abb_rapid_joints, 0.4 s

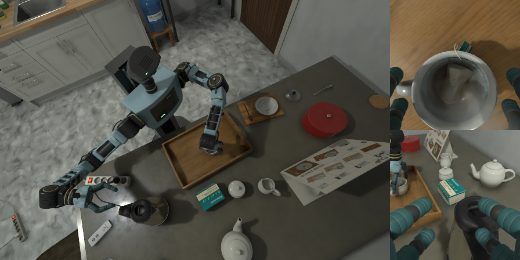R joints 140 115 -84 96 130 -96 53, 325 -491 1066, 71 60 -37, 65 -76 1, 45, tips 19 -30 131, 19 31 131, -19 30 131, -19 -30 131. L joints 108 2 -103 72 113 -98 -82, 451 -7 826, -13 21 -97, 85 52 0, 103, tips 19 60 131, 19 -60 131, -19 -60 131, -19 60 131. Torso joints 495. Base. Camera 690 -250 1781, -36 25 -90, 76 64 -13
T_ROB_R: MoveAbsJ [139.7,114.7,-84.3,95.8,129.6,-95.7,53.0], vmax, fine, tool0;
T_ROB_R: g_MoveTo 44.9;
T_ROB_R: Set_thumb [18.9,-30.5,131.1];
T_ROB_R: Set_index [18.6,30.6,130.6];
T_ROB_R: Set_middle [-18.6,29.9,131.3];
T_ROB_R: Set_ring [-18.6,-30.2,130.9];
T_ROB_L: MoveAbsJ [107.7,1.8,-103.0,71.6,112.9,-98.3,-81.6], vmax, fine, tool0;
T_ROB_L: g_MoveTo 103.4;
T_ROB_L: Set_thumb [18.7,59.7,131.5];
T_ROB_L: Set_index [18.6,-59.9,131.0];
T_ROB_L: Set_middle [-18.6,-60.0,131.3];
T_ROB_L: Set_ring [-18.6,60.2,131.0];
Set_torso [494.6];
Set_base [0.0,0.0,0.0];

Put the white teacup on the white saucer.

T_ROB_R: g_MoveTo 44.8;
T_ROB_R: Set_thumb [18.9,-30.7,130.8];
T_ROB_R: Set_index [18.6,30.5,130.7];
T_ROB_R: Set_middle [-18.6,29.7,131.4];
T_ROB_R: Set_ring [-18.6,-29.9,130.8];
T_ROB_L: MoveAbsJ [106.3,2.0,-103.8,72.3,111.8,-96.7,-81.3], vmax, fine, tool0;
T_ROB_L: g_MoveTo 103.6;
T_ROB_L: Set_thumb [18.6,59.5,131.1];
T_ROB_L: Set_index [18.6,-59.7,131.1];
T_ROB_L: Set_middle [-18.6,-60.6,131.4];
T_ROB_L: Set_ring [-18.6,60.4,130.9];
